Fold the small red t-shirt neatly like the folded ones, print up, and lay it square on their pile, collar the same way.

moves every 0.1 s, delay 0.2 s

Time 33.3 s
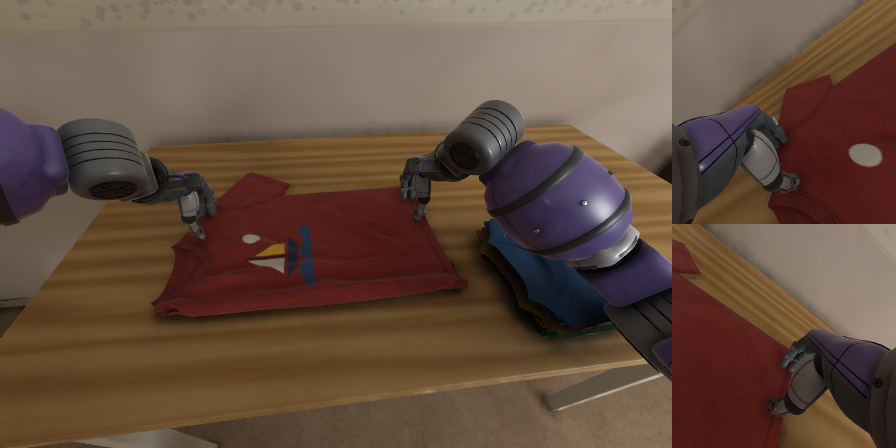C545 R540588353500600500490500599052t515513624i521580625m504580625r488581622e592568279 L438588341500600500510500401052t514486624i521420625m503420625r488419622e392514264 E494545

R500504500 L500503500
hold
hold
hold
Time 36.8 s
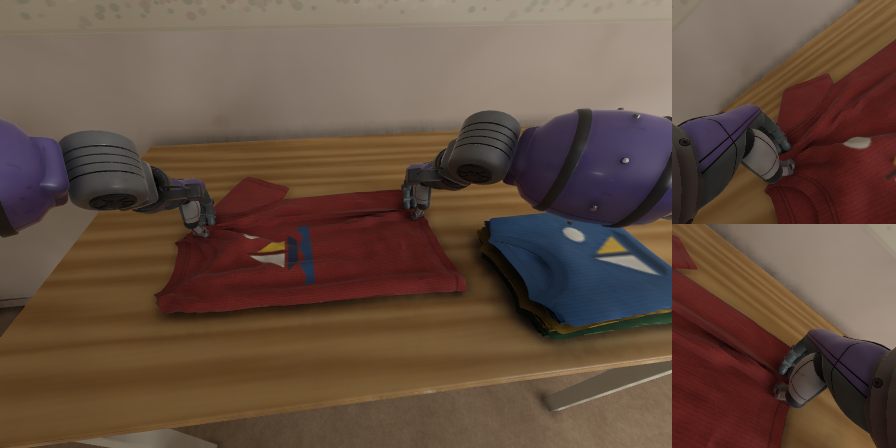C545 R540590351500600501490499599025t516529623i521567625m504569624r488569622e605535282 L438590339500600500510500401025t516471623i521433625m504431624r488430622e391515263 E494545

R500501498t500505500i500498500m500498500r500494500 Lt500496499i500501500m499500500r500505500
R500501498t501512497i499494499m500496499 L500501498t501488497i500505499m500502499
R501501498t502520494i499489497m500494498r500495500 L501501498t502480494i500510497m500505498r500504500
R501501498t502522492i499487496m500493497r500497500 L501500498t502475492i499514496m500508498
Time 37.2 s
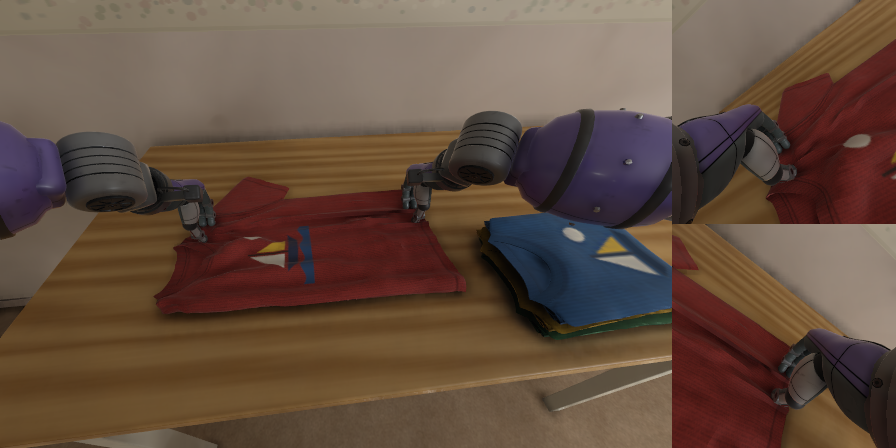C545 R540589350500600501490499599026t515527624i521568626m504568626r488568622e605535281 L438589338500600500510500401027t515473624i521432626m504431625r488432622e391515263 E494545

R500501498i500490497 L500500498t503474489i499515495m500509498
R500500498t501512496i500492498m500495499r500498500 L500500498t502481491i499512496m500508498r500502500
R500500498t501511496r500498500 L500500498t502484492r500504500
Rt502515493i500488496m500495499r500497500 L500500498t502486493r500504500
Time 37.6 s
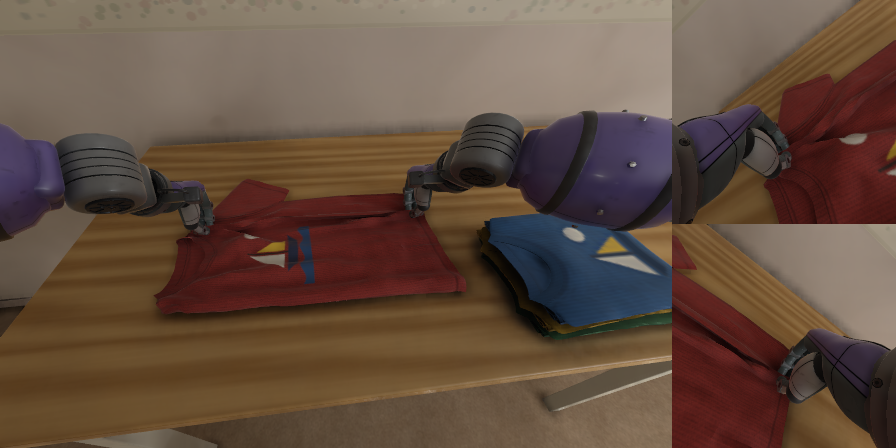C545 R540590349500600500490500599001t517544619i520559623m504562623r488562622e605535281 L438590337500600500510500401000t517454619i520440623m504438623r488436622e390515262 E494545

R500500498m500495499r500496500 Lt502487494i500512496m500505499r500504500
Rt501513494 L500501498t502486494i500513496
R500500498t501513494 Lr500502500
R500500498t502518492i499485495m501495499r500499500 L500500498t502482491i500516494m501506498r500502500
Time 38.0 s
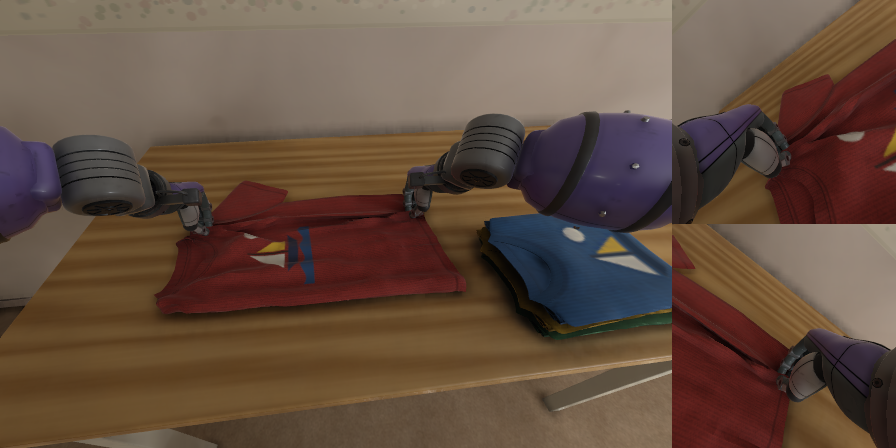C545 R541590348500600500490500599000t517546620i521560624m504558623r488559622e606535280 L438590336500600500510500401000t516453619i520440624m504440623r488440622e390515262 E494545

R500501498t502520490i499483494m501494498r500499500 L500500498m501507498
R501501498t503524487i498480492m500493497 L500501498t503478488i500519493m501508497
R501501497t503527484i498477491m500491496r500498500 L500501497t503474484i499522491m500509496r500501500
R501501497t504528483i499477490m500491496 L501501497t503473484m500509496r500501500
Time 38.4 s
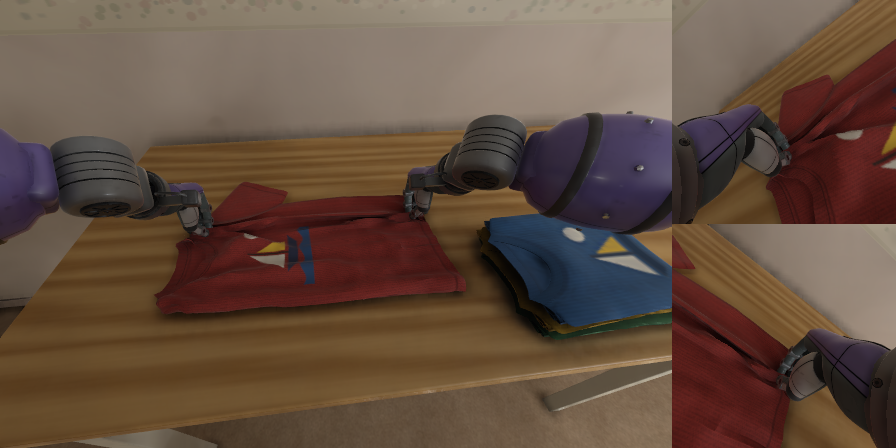C545 R540590347500600501490499599000t517546620i522560625m505557624r488557622e606535280 L438590336500600500510500401000t517453620i521440624m504441624r488443622e390515262 E494545

Ri500476490m501491496r500498500 Lt503473483i497522490m500509496r500502500
Rt504529482i500475489m501490496r500498500 Lr500502500
L500500500t502473483i496523490
Lr500501500
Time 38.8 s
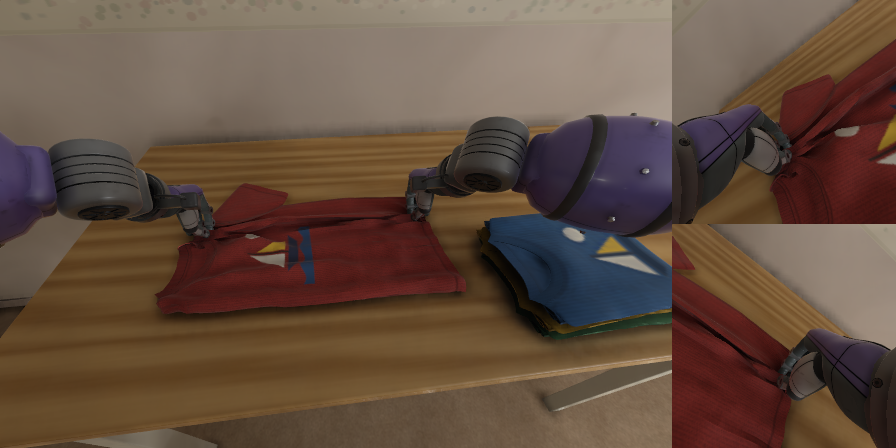C545 R541589346500600501490499599000t516546621i520560625m504556623r488555622e607535280 L438590335500600500510500401000t518452620i523441625m504445623r488444622e389515261 E494545

Rt505529482r500499500 Lm501507497r500501500
R500501500 Lt502472482m501507497
Lr500501500
Lm500507497
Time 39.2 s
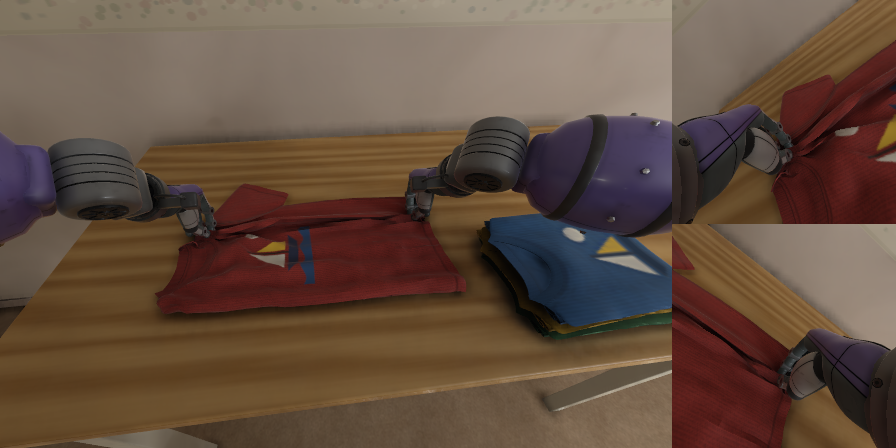C545 R541589346500600501490499599000t515547620i520559625m504556624r488553622e607535280 L438590335500600500510500401000t519452620i526442625m504446622r488446622e389515261 E494545

Lr500501500
Li494523489
L500501500t501471482m500507497
Li495524489
hold
Li499526488
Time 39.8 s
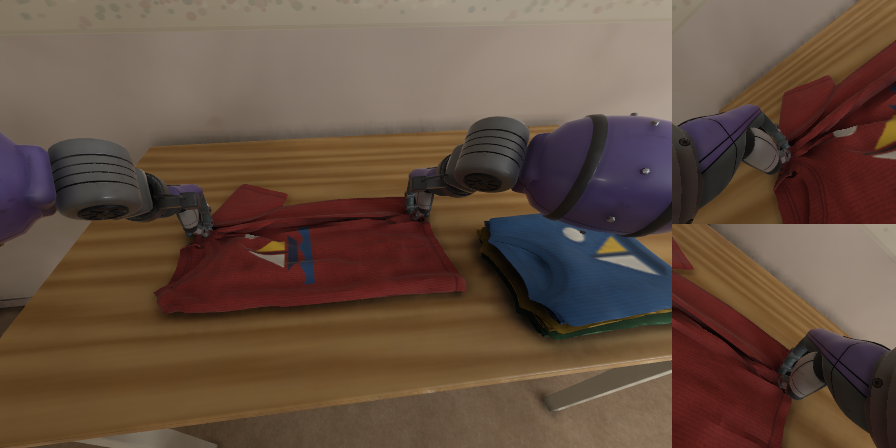C545 R541589346500600501490499599000t515547620i520559625m504556624r488553622e606535280 L438590335500600500510500401000t517451620i520441625m503447622r488447622e389515261 E494545

Lr500501500
R500500500 L500500499
R501496498499500500500 L500496498i497526488e498501497
R501493496 L500493497499500500500e497501496
R501490495499500500500 L500490496e497498495
R501487495499500500500 L500488494499500500500t503471482m501507497
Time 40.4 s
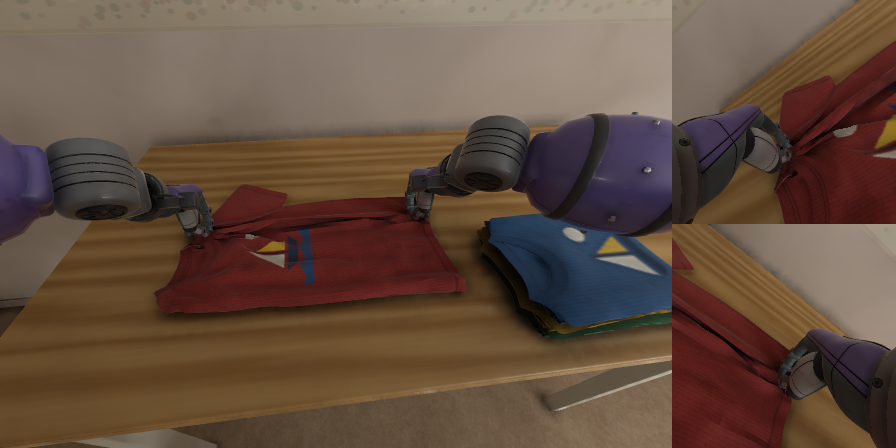C545 R541589346500600500490500599000t515547620i520559625m504556624r488553622e607535279 L438589334500600500510500401000t518450620i522441625m503448623r488448622e389514260 E494545

R502487493498500500500 L500487494499500500500
R501486492498500500500 L500486493498500500500
R502486492498500499500 L500485492498500500500
R502485492498500499500 L500485492498500499500
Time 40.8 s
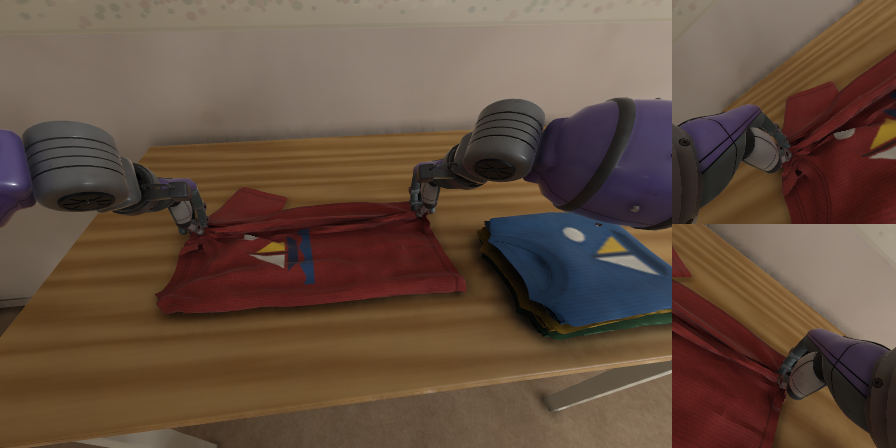C545 R541584343500600498490502599000t515547620i520559625m504556624r488553622e608533278 L438584332500600498510498401000t518450621i522441626m503447623r488448622e388513258 E494545

R501485490497500500500 L500485492497500499500
R501485490497500500500 L501485491496500500500
R502485490497500499500 L501485490496500500500
R502486490496500499500e502491498 L501486491497500500500
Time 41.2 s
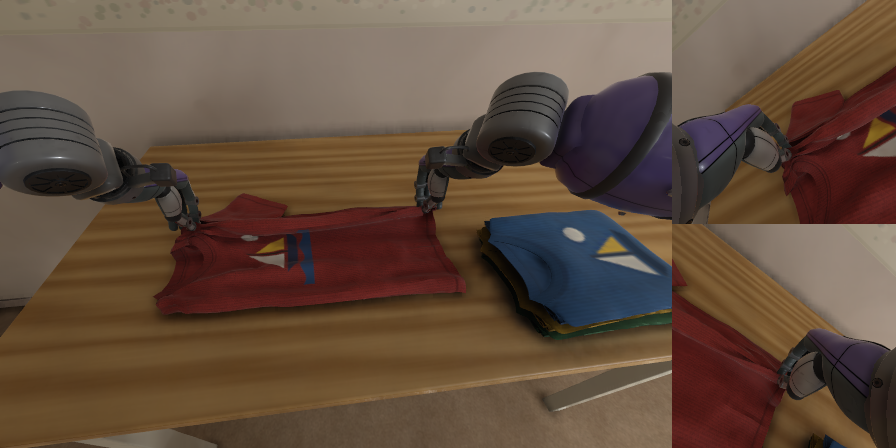C545 R542577339500600494490506599000t515547620i520559625m504556624r488553622e609530277 L438577328501600494510494401000t518450621i522440626m503447623r488448622e387509255 E494545

R501486490496500500500e501489498 L500487491497500500500
R501488491497500500500t505529482m500490495e501492498 L500488491497500500500
R501489491498500500500 L501489492497500499500
R501491492498500499500i500475488 L501491492
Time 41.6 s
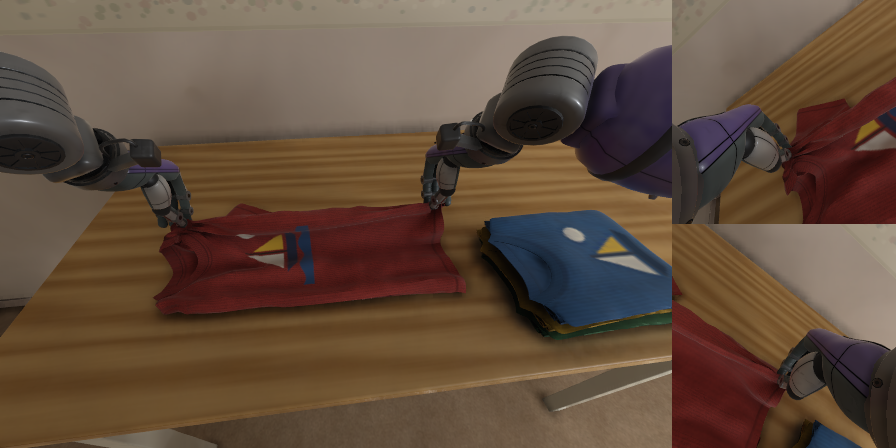C545 R543571334501599490490511599000t515547620i520559625m504556624r488553622e610526276 L439571324501599490510490401000t518450621i522440626m503447623r488448622e386507252 E494545

R501491493498500499500 L501491493498500500500
R500494495498500500500 L501493495
R501497498
hold
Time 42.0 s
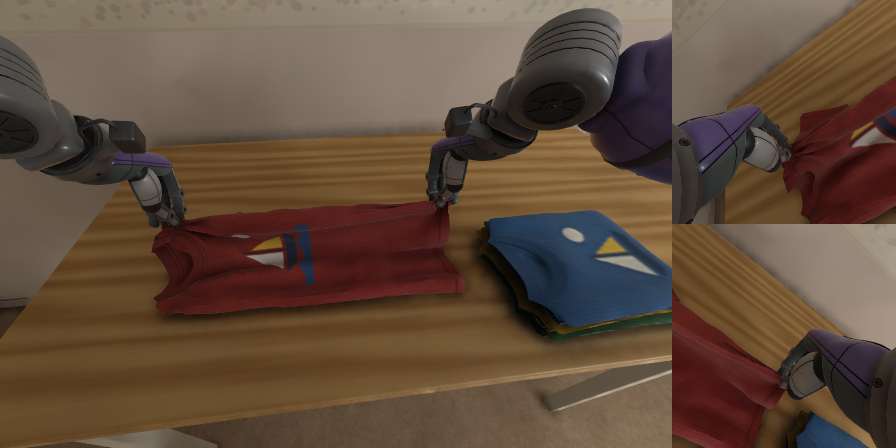C545 R543567331502599487490513599000t515547620i520560625m503556624r488553622e610525275 L439567320501599486510486401000t518450621i522440626m503447623r488448622e386506251 E494545

R500500500
hold
hold
hold
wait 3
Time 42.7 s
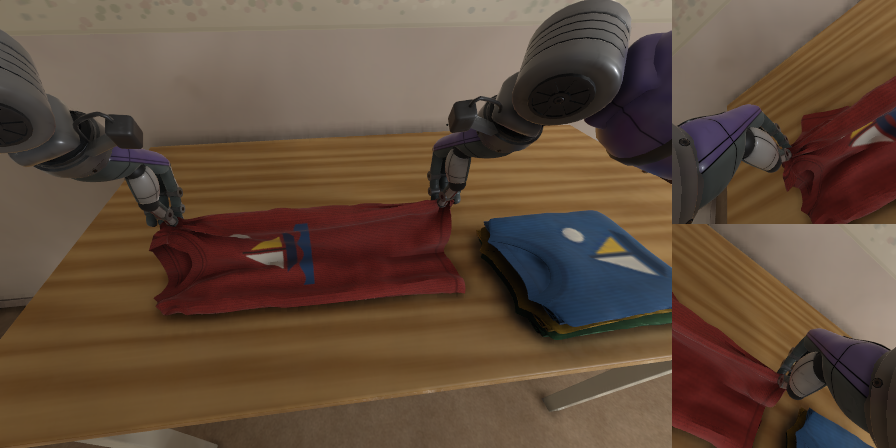C545 R543567331501599486490514599000t515547620i520560625m503556624r488553622e610525275 L439567320501599486510486402000t518450621i522440626m503447623r488448622e386506251 E494545

R500497498499500500500 L500497497499500500500
R500494495498500500500 L500494495498500500500
R501491493497500499500 L500491493497500499500t503472481
R502491491496500499500 L501491492496500499500
R501490491496500500500 L501490491496500500500
R501489490496500500500 L501489489496500500500
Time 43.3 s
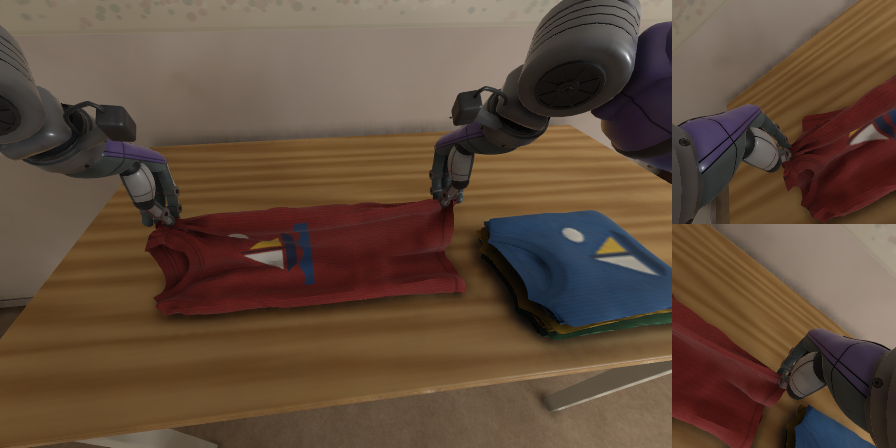C545 R543565329502599484490516598000t515547620i520560625m503556624r488553622e610524275 L439565318502599484510484402000t518450621i522440626m503447623r488448622e386505250 E494545

R501489488495500499500 L502489488495500499500
R501489487495500499500 L501489487495500499500e499499496
R502489487495500499500 L501489487495500500500e499498496
R502489486495500499500 L501489486494500500500e500497497
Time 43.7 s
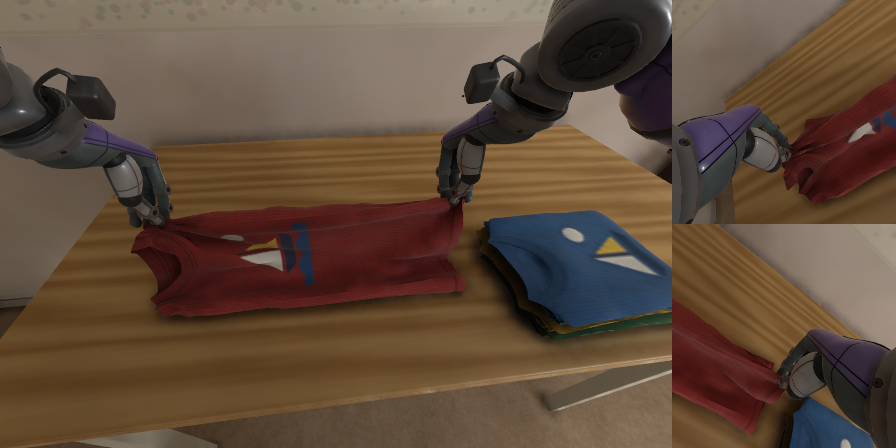C545 R544560324502597478490523597000t515547620i520560625m503556624r488553622e610522275 L440560313502597478510477403000t518450621i522440626m503447623r488448622e386503248 E494545

R502489486494500499500 L502489486494500499500
R502490486493500499500 L502490486493500499500
R501491486493500499500 L502491486493500499500
R501492486492500499500 L502492486493500499500
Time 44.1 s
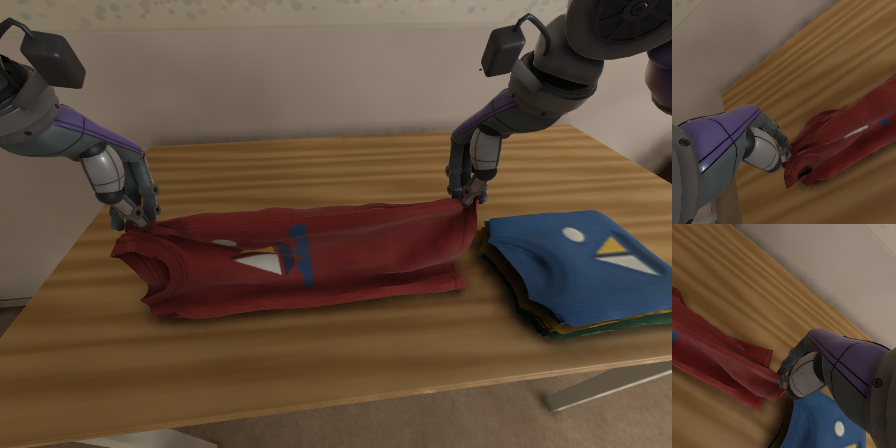C545 R544555318503595470490530595000t515547620i520560625m503556624r488553622e610520274 L440555307503595470510470405000t518450620i522440626m503447623r488448622e385502246 E494545

R502493486492500499500 L501493486492500499500
R502494487493500500500 L501493487492500500500
R502494488493500500500 L502494488493500500500
R502495489494500499500 L502495489494500499500
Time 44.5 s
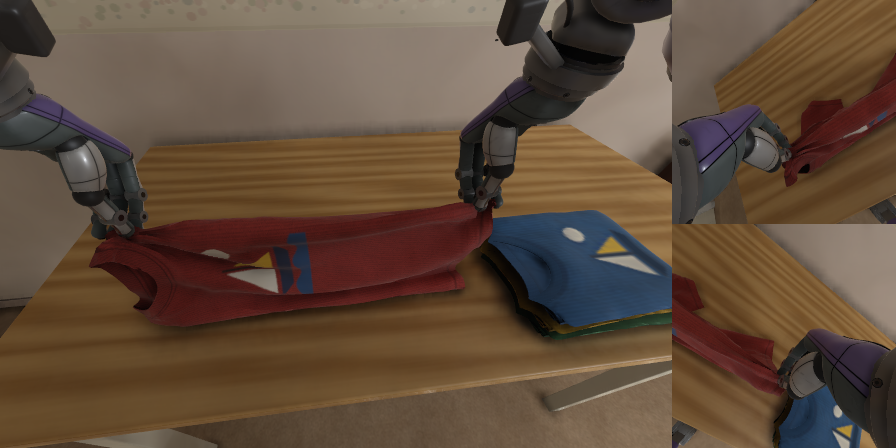C545 R545551310505591459491541591000t515548620i520560625m503556624r488553622e610518275 L441551300505591459509458410000t518450620i522440626m503447623r488448622e386500246 E494545

R501496490495500499500 L501496490495500499500
R500497492496500499500 L500497492496500500500
R500498496 L500499495
R500500499499500500500 L500500498499500500500
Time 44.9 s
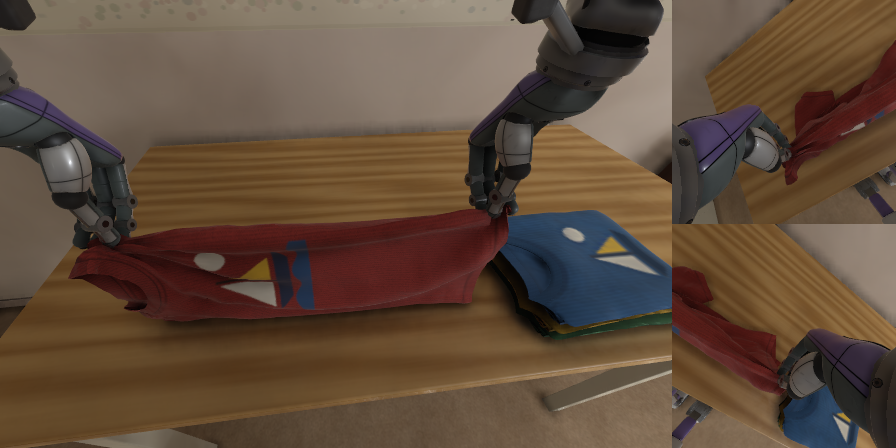C545 R546549306505588452491548587000t515548620i520560625m503556624r488553622e610518275 L442549295505588452509452413000t518449620i522440626m503447623r488448622e386499245 E494545

L500500500
R500500500
hold
hold
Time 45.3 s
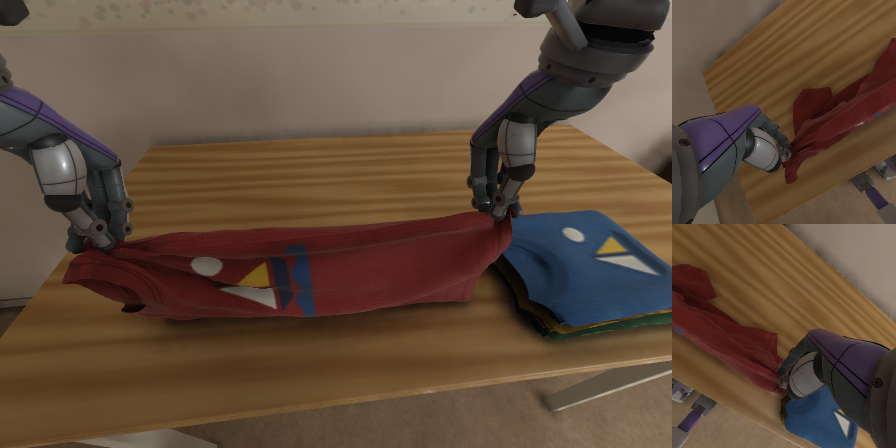C545 R546549305505587450491550586000t515548620i520560625m503556624r488553622e610517275 L442549294505587450509450414000t518449620i522440626m503447623r488448622e386499245 E494545

hold
hold
hold
hold
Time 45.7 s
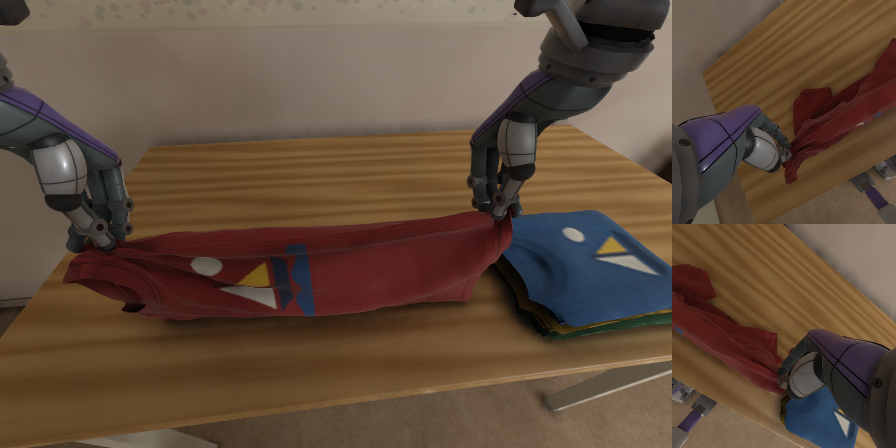C545 R546549305505587450491550586000t515548620i520560625m503556624r488553622e610517275 L442549294505587450509450414000t518449620i522440626m503447623r488448622e386499245 E494545

hold
hold
hold
hold
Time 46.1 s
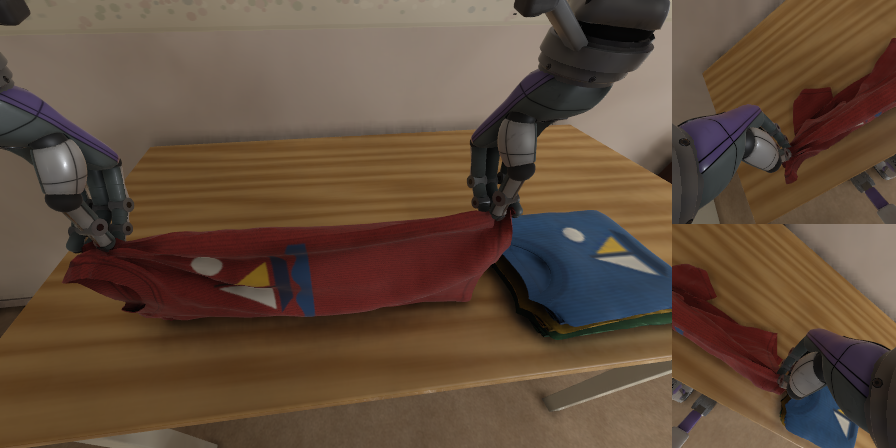C545 R546549305505587450491550586000t515548620i520560625m503556624r488553622e610517275 L442549294505587450509450414000t518449620i522440626m503447623r488448622e386499245 E494545

hold
hold
hold
hold
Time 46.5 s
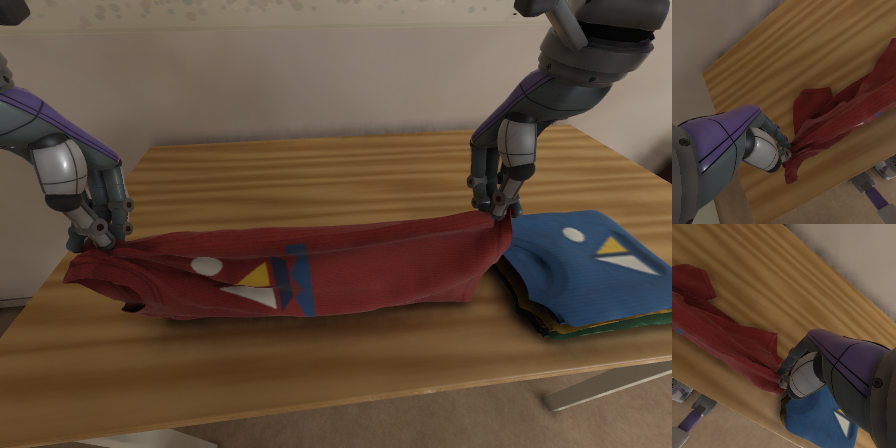C545 R546549305505587450491550586000t515548620i520560625m503556624r488553622e610517275 L442549294505587450509450414000t518449620i522440626m503447623r488448622e386499245 E494545

R500502503502500500500 L500502502
R500503506503500500500 L499504505
R499505508504500501500 L499506507
R498506508504500501500e501498498 L499507507
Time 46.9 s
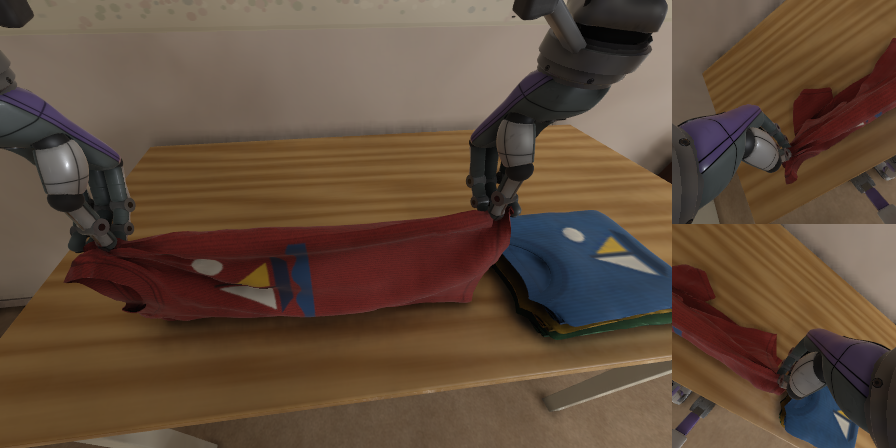C545 R546549306505587452491548587000t515548620i520560625m503556624r488553622e610518275 L442549295505587450509450414000t518449620i522440626m503447623r488448622e386499245 E494545

R499506509505500500500e501500499 L499508508
R499506511506500501500e501502499 L499508509
R499508512506500501500 L499509510e501505507
R499509512507500501500 L499510511
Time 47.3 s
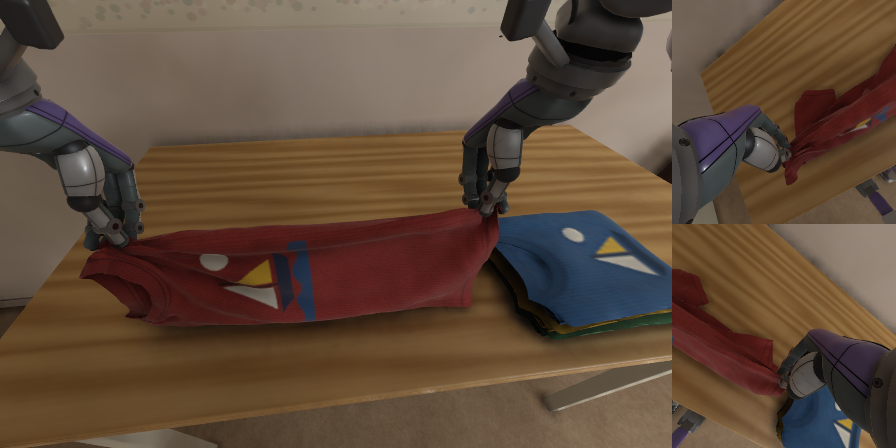C545 R545552310505590458491543590000t515548620i520560625m503556624r488553622e610518275 L441553298505587450509450414000t518449620i522440626m503447623r488448622e387499247 E494545

R498509513507500501500 L499511511
R498509513507500501500 L499511512
R498510514507500501500 L498513513
R498511515508500501500 L498513514
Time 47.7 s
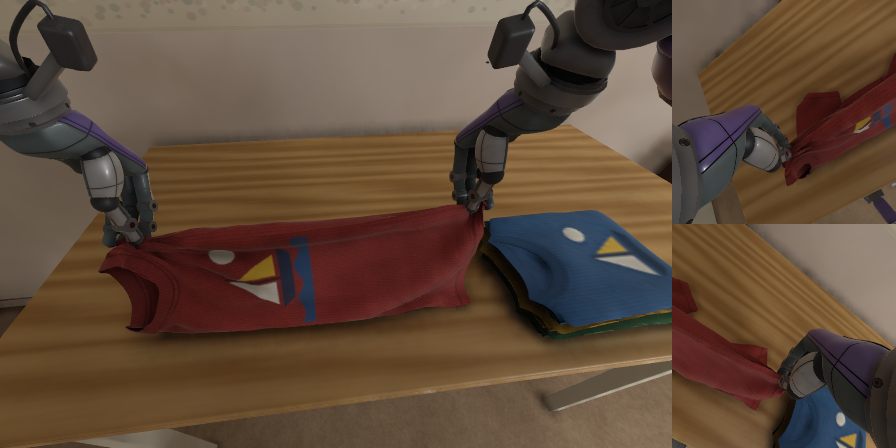C545 R544556316503594467490534594000t515548620i520560625m503556624r488553622e610520274 L441557303505586450509450414000t518449620i522440626m503447623r488448622e388501251 E494545

R498512516508500501500 L498514515
R498513516507500501500 L499514515
R499513516507500501500 L498515515
R499514516508500500500 L498516516
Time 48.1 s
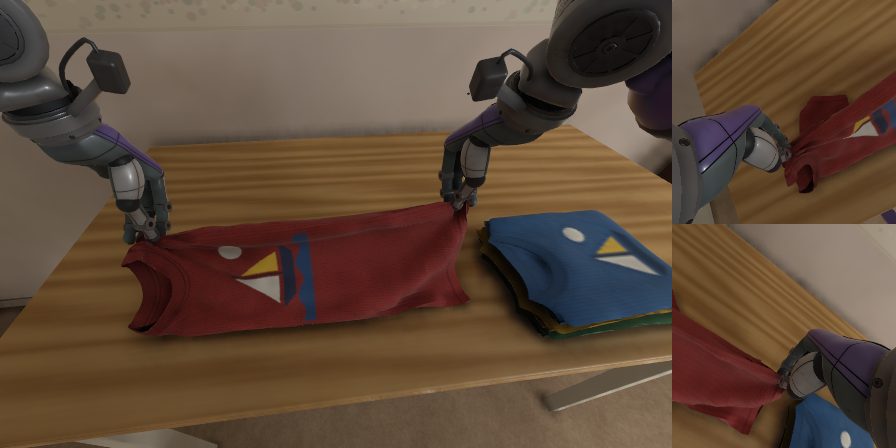C545 R544561322502597477490523597000t515548620i520560625m503556624r488553622e611522274 L440563309505586450509450414000t518449620i522440626m503447623r488448622e390502255 E494545

R498513515508500501500 L498515516
R498514515508500501500 L498514516
R499514515507500501500 L498514515501500500500
R498515514507500501500 L498515515502500500500
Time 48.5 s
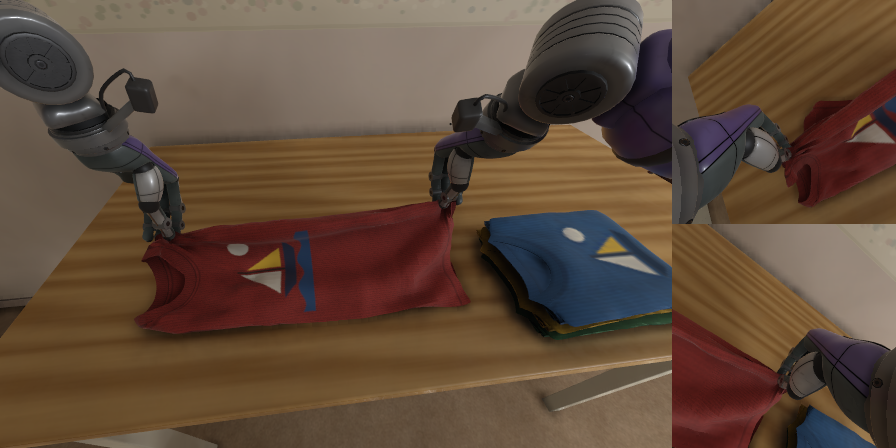C545 R543566330501599488490512599000t515548620i520560625m503556624r488553622e611525275 L440569316505586450509450414000t518449620i522440626m503447623r488448622e392503260 E494545

R498516514507500501500e500504500 L498514515
R499516514507500501500 L499513514501500500500e504508509
R499515513506500501500 L499512513502500500500
R499515511506500501500 L499512513
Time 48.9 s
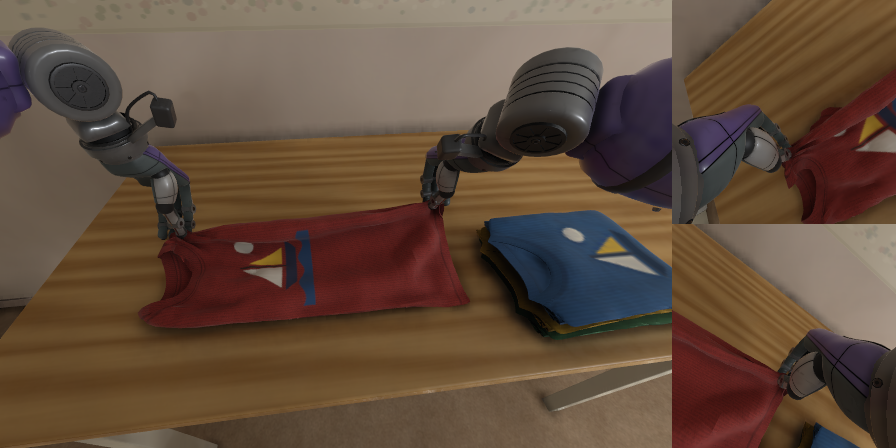C545 R542573336500600498489502599000t515548620i520560625m503556624r488553622e611528275 L439575322505587451509451413000t518449620i522440626m503447623r488448622e394506264 E494545

R499514511506500500500 L498510512
R499514510505500500500 L498509511501500500500
R498513510 L499508510502500500500
R499512509 L499508509503500501500
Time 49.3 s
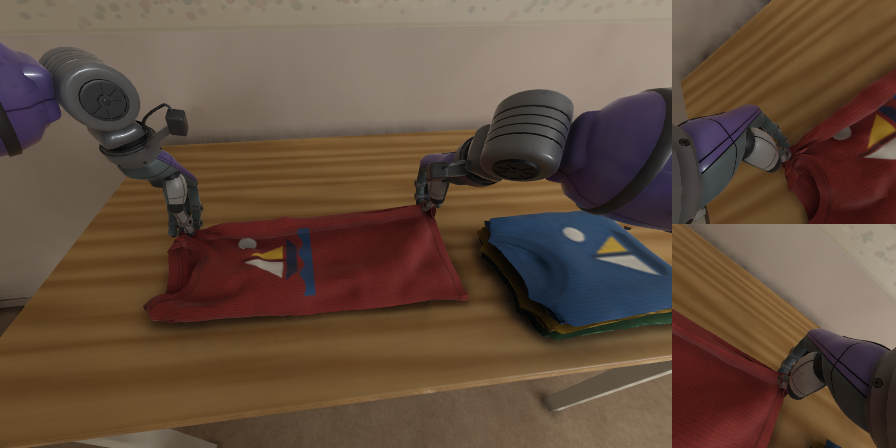C545 R542580342500600507489493599000t515547620i520560625m503556624r488553622e610532276 L438580328505588453509453412000t518449620i522440626m503447623r488448622e397509268 E494545

R500510509499501500500 L499507509
R500510508498501500500 L499506508502500500500
R499509507498500500500 L499505507502500500500
R499508506 L499505507502500500500
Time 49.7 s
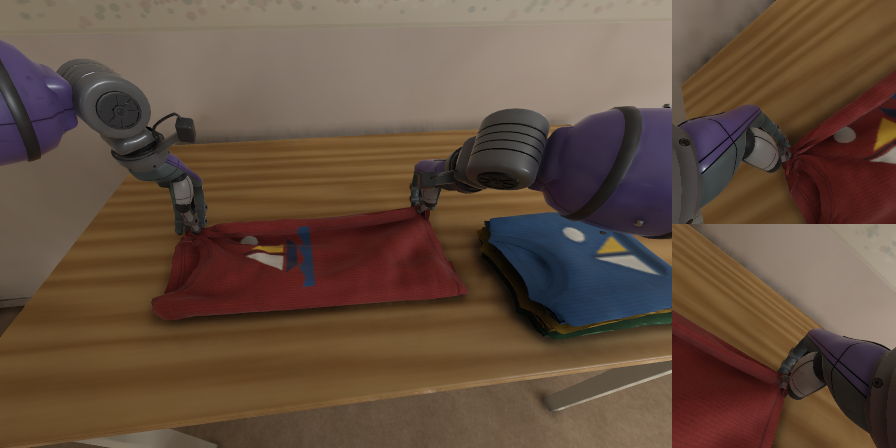C545 R541584346500600506490494599000t515547620i520560625m503556624r488553622e609533277 L438583332504589455509455411000t518449620i522440626m503447623r488448622e398510270 E494545

R500507505499500500500 L500504506502500500500m501508496
R499506504 L500503505
R499503502499500500500
R500501501
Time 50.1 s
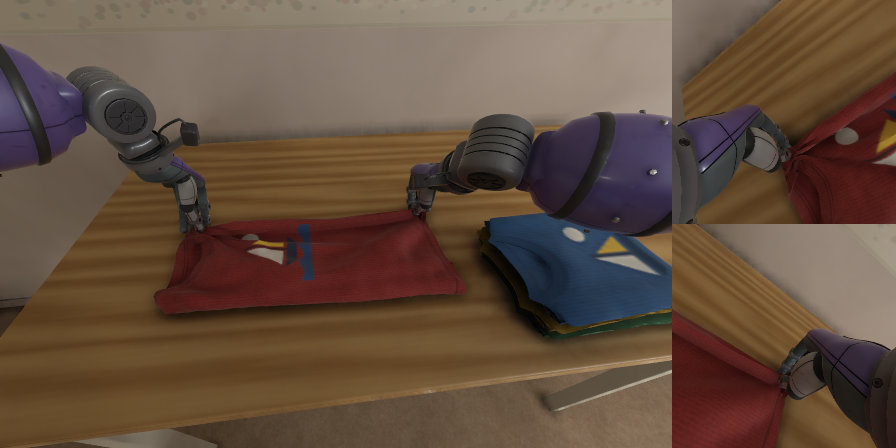C545 R541588348500600504490496599000t515547620i520560625m503556624r488553622e607535279 L438585335504590458509457410000t518449620i521440626m503448623r488448622e399511271 E494545

hold
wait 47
Rt505527484i500476489m501491496 L499502503
R500499501t503513493i500485494m501496498r500503500 L499503505t503473482
R500498502t501493502i501497499m501503501r500508500 L499503505t501481489i498521491m501504498r500499500
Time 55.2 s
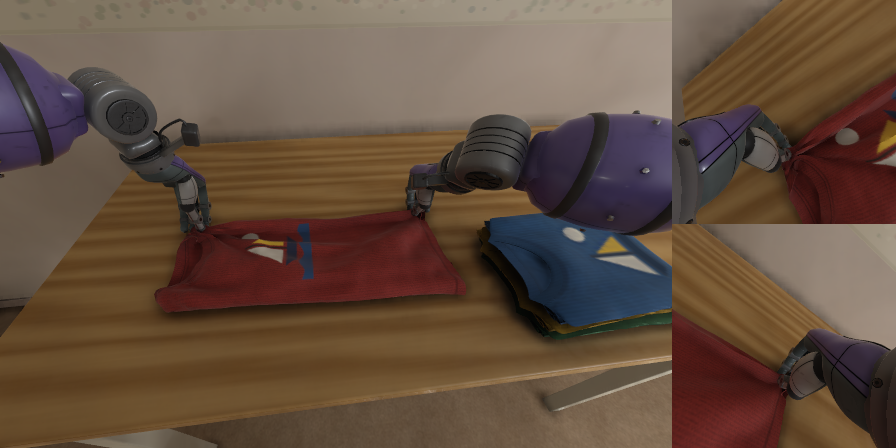C545 R541588348500600504490496599000t515547620i520560625m503556624r488553622e607535279 L438585335504591458509458410000t518449620i521440626m503448623r488448622e399511271 E494545

R500498502t500487504i501500500m501504501r500507500 L500502505t499500499i499510496m501498500r500495500
R499498503t499480504i501506500m501509501r500509500 L500501504501500500500t498517504i500499499m501491502r500491500
R499497504t499486503i500503500m500504501r500502500 L500500502502500500500t498516504i502502499m501493502r500494500
R499497504t500490500i500507500m500507500r500506500 L499500502503500501500t497523504i501496500m501488502r500492500
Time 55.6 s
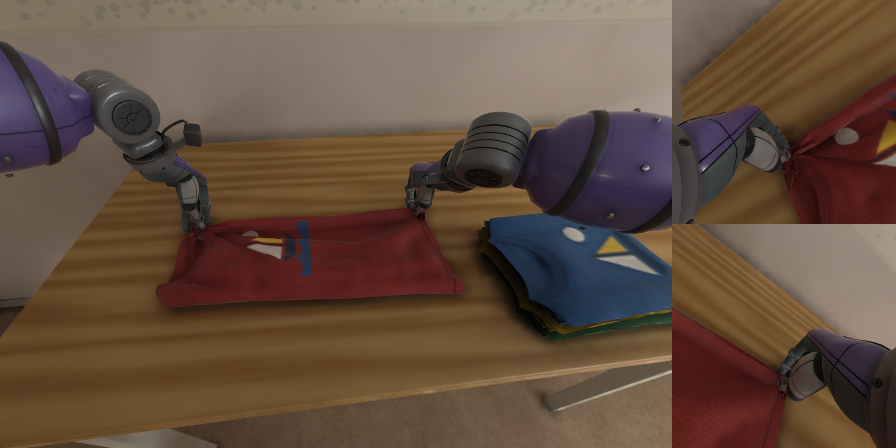C545 R541588349500600504490496599002t516542622i521559625m504558625r488559622e606535280 L437586337504591458509458410000t517450620i520440626m503448623r488447622e400512273 E494545

R499497505t500499500i500502500m500501500r500502500 L500499503503500501500t499509502i500498501m500496501r500497500
R499497506t500495500i500507500m500506500r500508500 L500498504503500500500t500508500i500493500m500493500r500493500
R499497507t500498500i500502500m500502500r500503500 L500498505504500500500t501500500i500498500m500499500r500497500
R500496508t500493500i500507500m500508500r500508500 L499498506505500500500t500505500i500493500m500494500r500493500
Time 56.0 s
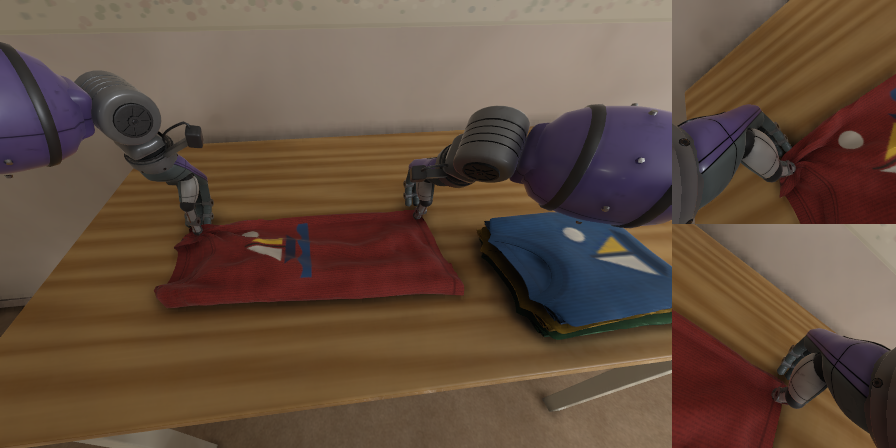C545 R541587351500600504490496599023t515527624i521565625m504565625r488565622e605534281 L437586338504592461510461408019t514471625i521438625m504436625r488438622e400512272 E494545

R500495508t500499500i500501500m500502500r500501500 L499497507505500501500t500501500i500498500m500499500r500498500
R499494508t500494500i500506500m500506500r500506500 L499495507505500501500t500506500i500493500m500494500r500493500
R498493508t500498500i500502500m500501500r500502500 L500493507506500501500t500501500i500499500m500499500r500499500
R499492507t500493500i500507500m500507500r500507500 L499491506507500500500t500506500i500494500m500494500r500494500
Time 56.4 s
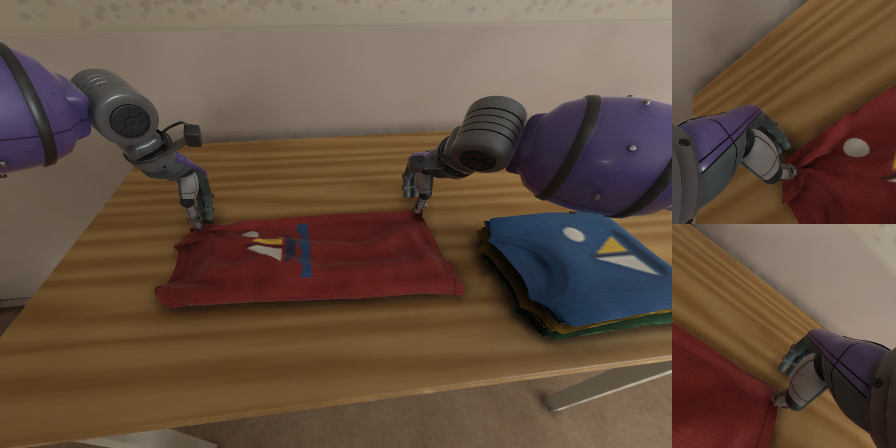C545 R541585354500600504490496599033t515523624i521571625m504571625r488572622e604534282 L437585341503594467510467406027t515474625i521432625m504432625r488432622e399511272 E494545

R500490505t500498500i500502500m500502500r500501500 L499489505507500500500t500502500i500499500m500499500r500499500
R500489503t500493500i500506500m500506500r500506500 L499488503506500501500t500507500i500493500m500494500r500494500
R500490501t500498500i500501500m500501500r500501500e499492501 L500489501504500501500t500501500i500499500m500499500r500499500
R500490500499500500500t500493500i500507500m500507500r500507500 L501488499504500500500t500506500i500494500m500494500r500494500e495498494
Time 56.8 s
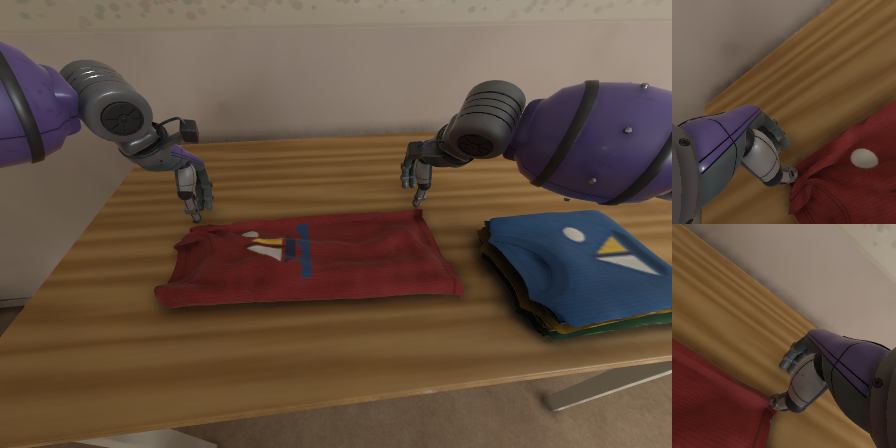C545 R540581357500600503490496599043t515518624i521576625m504576625r488576622e603533284 L437582344503597476510476403035t515478625i521428625m504428625r488427622e398510270 E494545

R500489500t500499500i500502500m500502500r500502500 L501487499505500500500t500501500i500499500m500499500r500499500
R500487499498500500500t500494500i500507500m500507500r500507500 L500486499505500501500t500507500i500494500m500494500r500494500
R500486499t501498500i500501500m500501500r500502500 L501484499505500501500t500501500i500499500m500499500r500499500
R499485499499500499500t501493500i500507500m500507500r500507500 L501484498505501501500t500506500i500494500m500494500r500494500
